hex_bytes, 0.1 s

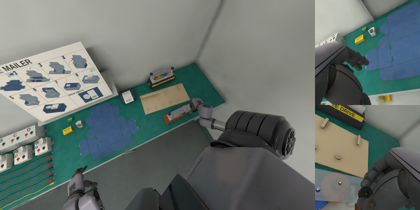R 283 820 305, -1 100 0, -2 0 100, 17, tips 15 31 124, 22 62 125, 5 64 125, -11 41 61, -27 37 56. L -397 723 -166, 0 100 0, 74 0 -67, 96, tips 15 12 123, 26 -105 124, 5 -106 125, -16 -106 122, -40 -102 103. Base. Camera 1729, 0 93 36, 100 0 0

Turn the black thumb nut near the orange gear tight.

80080080080A7FCADEFA580180D7FA7F97F17FB800800800800800800800800800800800800800800800000800800800800800800800800800800800800800800800800800800
